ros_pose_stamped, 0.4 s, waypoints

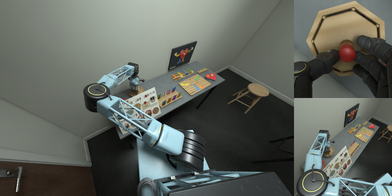R 752 210 105, 2 -1 -100, -92 39 -2, 21, tips 0 -17 175, 30 32 178, 0 28 178, -30 31 178. Camera 14 193 917, 59 -8 -81, -14 -99 0
pose: {position: {x: 0.7524, y: 0.2100, z: 0.1052}, orientation: {x: -0.553, y: 0.833, z: -0.011, w: 0.006}}
gripper: {position: 0.0212}
thumb: {thumb_x: 0.0000, thumb_y: -0.0168, thumb_z: 0.1752}
index: {index_x: 0.0303, index_y: 0.0315, index_z: 0.1784}
middle: {middle_x: 0.0000, middle_y: 0.0277, middle_z: 0.1776}
ring: {ring_x: -0.0303, ring_y: 0.0312, ring_z: 0.1781}

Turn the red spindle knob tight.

pose: {position: {x: 0.7526, y: 0.2104, z: 0.1100}, orientation: {x: -0.555, y: 0.832, z: -0.014, w: 0.010}}
gripper: {position: 0.0155}
thumb: {thumb_x: 0.0000, thumb_y: -0.0178, thumb_z: 0.1752}
index: {index_x: 0.0303, index_y: 0.0312, index_z: 0.1785}
middle: {middle_x: 0.0000, middle_y: 0.0267, middle_z: 0.1777}
ring: {ring_x: -0.0303, ring_y: 0.0315, ring_z: 0.1781}
